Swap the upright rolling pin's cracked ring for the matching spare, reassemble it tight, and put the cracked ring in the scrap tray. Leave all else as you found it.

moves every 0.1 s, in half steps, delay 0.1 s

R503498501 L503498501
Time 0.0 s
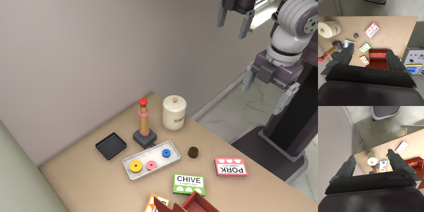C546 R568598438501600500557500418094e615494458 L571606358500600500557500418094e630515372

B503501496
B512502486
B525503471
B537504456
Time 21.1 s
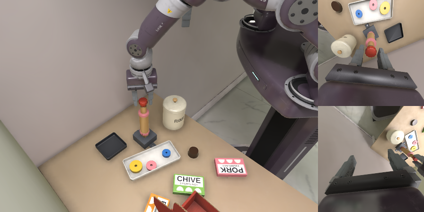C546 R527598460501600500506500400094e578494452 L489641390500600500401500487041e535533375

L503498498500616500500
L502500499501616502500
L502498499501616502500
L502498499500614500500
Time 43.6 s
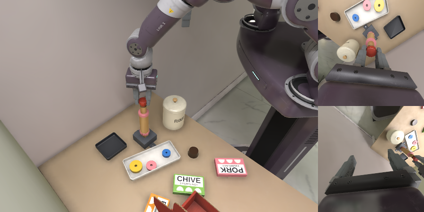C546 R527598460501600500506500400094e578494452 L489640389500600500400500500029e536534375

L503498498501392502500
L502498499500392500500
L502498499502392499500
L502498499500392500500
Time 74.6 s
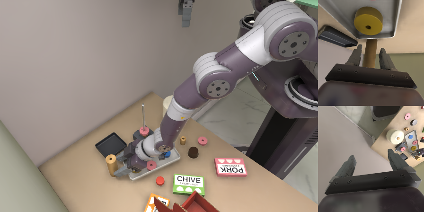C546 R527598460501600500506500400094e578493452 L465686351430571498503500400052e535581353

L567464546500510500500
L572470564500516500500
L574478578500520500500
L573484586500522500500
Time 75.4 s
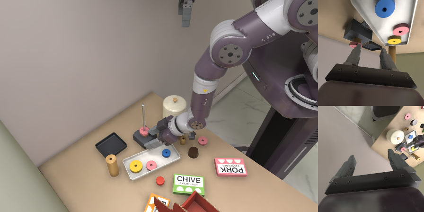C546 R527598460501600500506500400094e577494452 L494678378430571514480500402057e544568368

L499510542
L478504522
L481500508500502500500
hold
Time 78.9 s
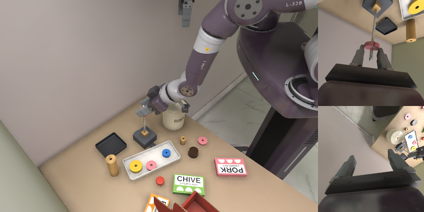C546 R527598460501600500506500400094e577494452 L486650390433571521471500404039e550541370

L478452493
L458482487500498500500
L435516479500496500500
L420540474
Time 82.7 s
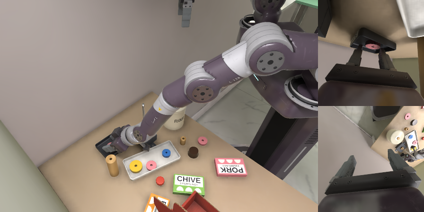C546 R527598460501600500506500400094e578494452 L452691380434571526464500407049e530593361

L554450473500504500477
L574462462499506498500
L586476456499508498500
L593486452500510500500
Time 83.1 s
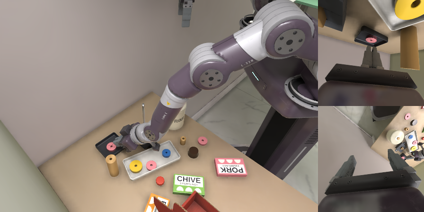C546 R527598460501600500506500400094e578494452 L462681375435571527462500408005e532578357

Re498502501 L594494453502512499500e528474452
L593500452502510499500
L591506453500506500500
L580514458
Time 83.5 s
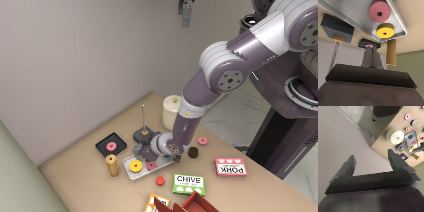C546 R527598460501600500506500400094e578494452 L483679363437571532455500411005e537572348

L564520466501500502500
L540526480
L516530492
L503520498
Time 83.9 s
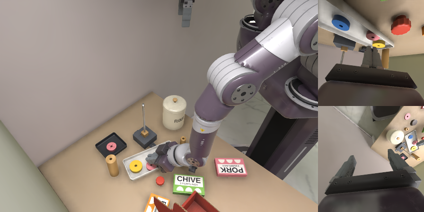C546 R527597459501600500506500400094e578494452 L494684358437570532454500411005e541574341

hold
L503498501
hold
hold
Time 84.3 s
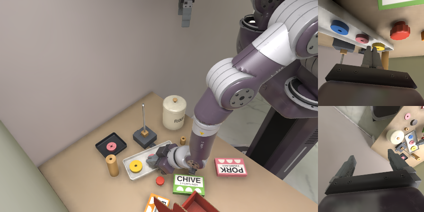C546 R527598460501600500506500400094e578494452 L494686357437570532454500411005e541577340

hold
L504484502500498500540
L506472506500496500540
L510476518500494500530
L512490525500494500500
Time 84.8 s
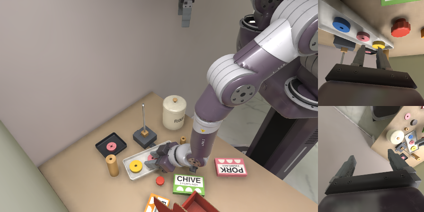C546 R527598459501600500506500400094e578494452 L495683358436571531456500410045e541574341

L507506522500494500500
L502520513
L499516506500498500500
hold
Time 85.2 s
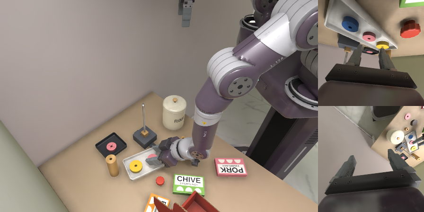C546 R527598460501600500506500400094e578494452 L496684362435571529459500409050e541575346

hold
hold
L501500502
L501504504
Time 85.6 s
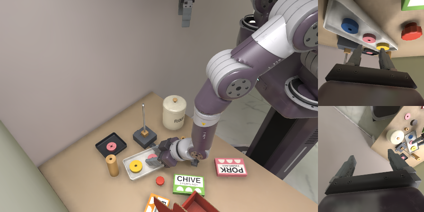C546 R527598460501600500506500400094e578494452 L496685362435571529460500409050e541575346

L500508507
L500508507
L502508506
L502508506
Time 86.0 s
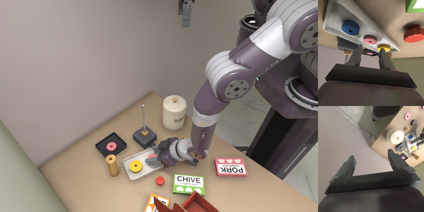C546 R527598460501600500506500400094e578494452 L496687363435571529460500409050e541577347

L500508507
L500508507
L499508503
L498510501
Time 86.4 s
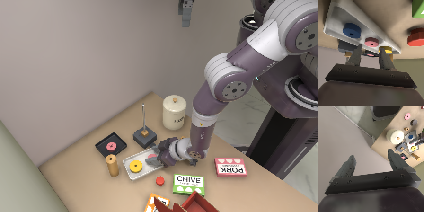C546 R527598460501600500506500400094e578494452 L495689365435571529460500409050e541579348

L498510501
L498508501
L499510503
L499510503
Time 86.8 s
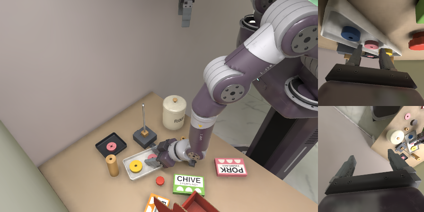C546 R527598460501600500506500400094e578494452 L495691365435571529460500409050e541581349

hold
hold
L502498499500500500484
hold
hold
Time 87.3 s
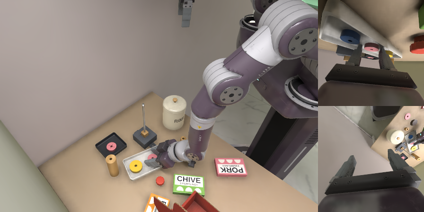C546 R527598460501600500506500400094e578494452 L495693365435571529460500409050e541583349

hold
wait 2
L501498502500500500494
hold
hold
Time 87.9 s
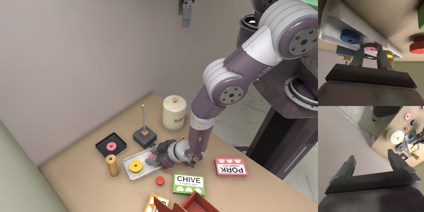C546 R527598460501600500506500400094e578494452 L495693365435571529460500409039e541583349

L502500499
hold
L502496499
L502482499
L500462500
L501434502500498500500
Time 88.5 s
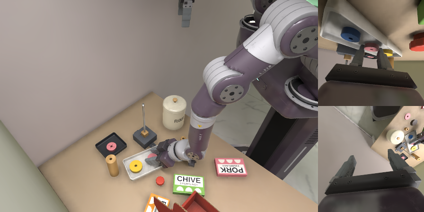C546 R527598460501600500506500400094e578494452 L494690365435571528460500408039e541582349

L501408504500494500500
L497396509500490500500
L493392514500490500500
L490392521499488498500
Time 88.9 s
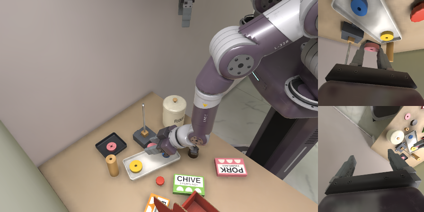C546 R527598460501600500506500400094e578494452 L494672366434571525464500407039e542565351

L489392527499488498500
L486396536500490500500
L484400544501492502500
L481404554501494502500
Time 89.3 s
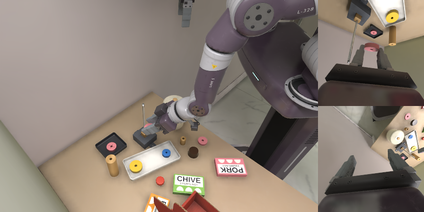C546 R527598460501600500506500400094e577494452 L492650373433572519472499404039e547544359

L479412562501498502500
L477428566501502502500
L478448563501506502500
L484476544
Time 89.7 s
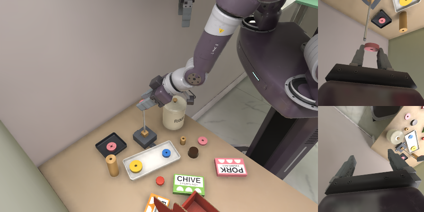C546 R527598460501600500506500400094e577494452 L488635384432571518473499404039e554530366

L492500524
L497514509501502502500
L501516502
hold
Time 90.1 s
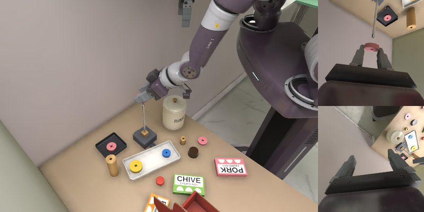C546 R527598460501600500506500400094e578494452 L485634391432571521471500404039e554530369

L503502498
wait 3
L503500501
L504504499
L509506499
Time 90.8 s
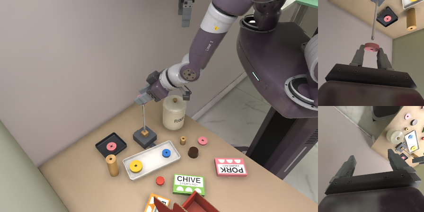C546 R527598460501600500506500400094e577494452 L485635390432571521471500404039e553532370

L508508497
L504510499
L502510499
L502508499
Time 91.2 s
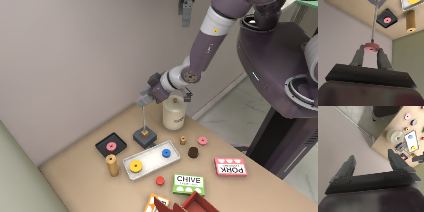C546 R527598460501600500506500400094e577494452 L486637390432571521471500404039e553533370

L502508499
L503506501
L503504501
L502504499
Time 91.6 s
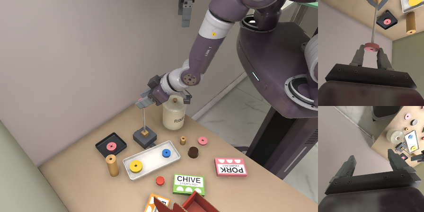C546 R527598460501600500506500400094e578494452 L486639390432571521471500404039e552535370

L502504499
L502504499501500497500
L502506499498500489500
L502506499498500487500
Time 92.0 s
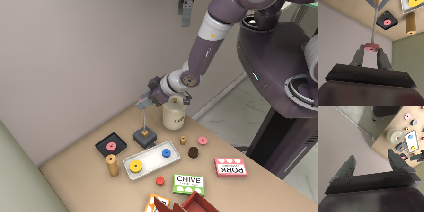C546 R527598460501600500506500400094e577494452 L486641390433571521471500404039e551536370

L502502499509500496500
L503500498516500509500
L504500499508500519500
L504502499492500520500
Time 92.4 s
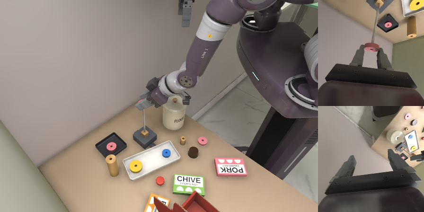C546 R527598460501600500506500400094e577494452 L486641390434571524471505405039e550536369

L503502501478498507500
L501500502479498495500
L503502501496500491500
L503504498510500493500
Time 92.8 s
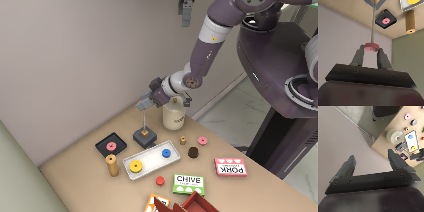C546 R527598460501600500506500400094e577494452 L486642390430569517471494404039e551537372

L502502496511500495500
hold
hold
hold
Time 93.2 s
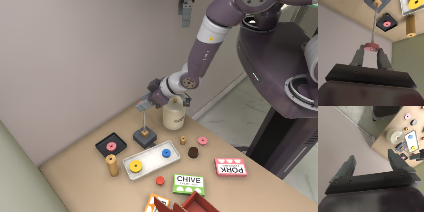C546 R527598460501600500506500400094e577494452 L486643390433571521471500404039e550537370

L503514501
L502534499501500502500
L502560499
L502578499
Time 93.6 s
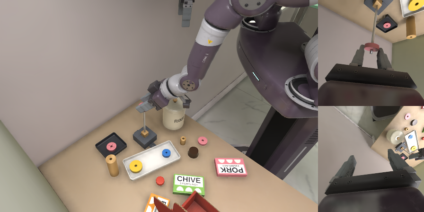C546 R527598460501600500506500400094e578494452 L486646390433571521471500404039e549540371

L503590501
L503594501
L504590499
L503580498
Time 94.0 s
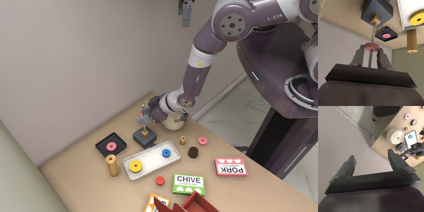C546 R527598460501600500506500400094e578494452 L486665390433571521471500404039e544557372

L503560498
L503540498
L502522499
L502514499
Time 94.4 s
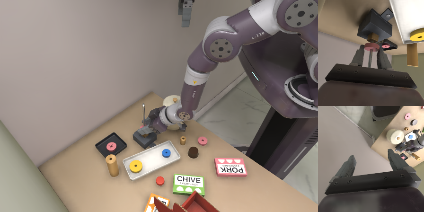C546 R527598460501600500506500400094e578494452 L486677390432571521471500404039e541570373

L503508501
hold
hold
hold
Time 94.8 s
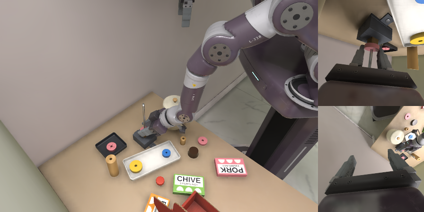C546 R527598460501600500506500400094e578494452 L486680390432571521471500404039e541572373

L502500499
L502504499
L502508499
L502498499
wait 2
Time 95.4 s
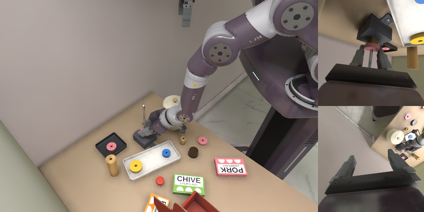C546 R527598460501600500506500400094e577494452 L486680390432571521471500404039e541572373

hold
hold
hold
L502498499500500500515
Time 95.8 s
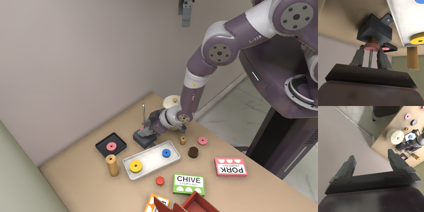C546 R527598460501600500506500400094e578494452 L486680390432571521471500404039e541572373

hold
hold
hold
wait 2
L520498494
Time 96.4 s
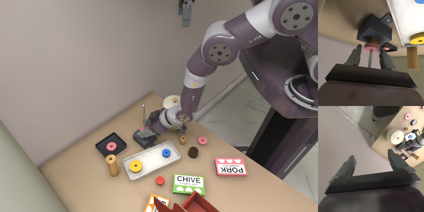C546 R527598460501600500506500400094e578494452 L486680390433571521471500404054e541572373

L538498484
L541494465500494500500
L534490443500488500500
L511484420500482500500
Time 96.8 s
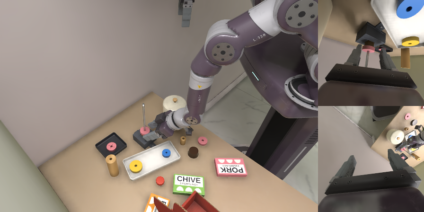C546 R527598460501600500506500400094e578494452 L493680385432571519473500404054e542571372

L488484404498476501500
L471490399498472501500
L456498402500474500500
L443510413500478500500
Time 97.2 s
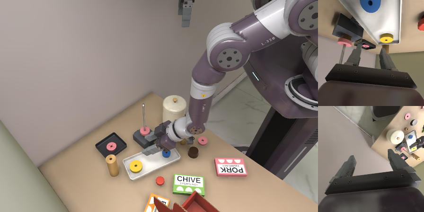C546 R527598460501600500506500400094e577494452 L490678366430571507490500401054e541568362

L435520425498480501500
L435532447498486501500
L439538467498492501500
L450528483500496500500
